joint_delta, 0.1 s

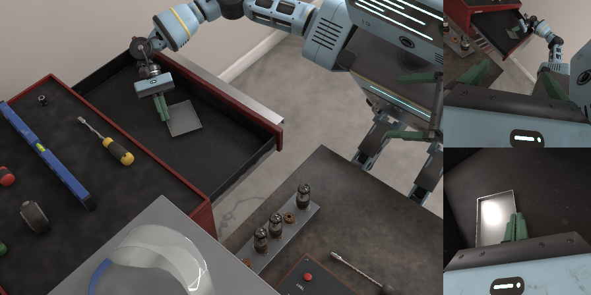R joints -20 106 34 65 -19 73 -96, 535 -534 19, 34 69 -64, 90 -44 0, 1. L joints 116 33 -23 133 -77 81 53, 339 58 310, 20 -88 -44, -83 -39 41, 110. Torso joints 295. Camera 1026 290 1052, -40 -47 -79, -69 72 -8

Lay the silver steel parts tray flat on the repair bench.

R538490494515477509526499 L500501501501501500501500
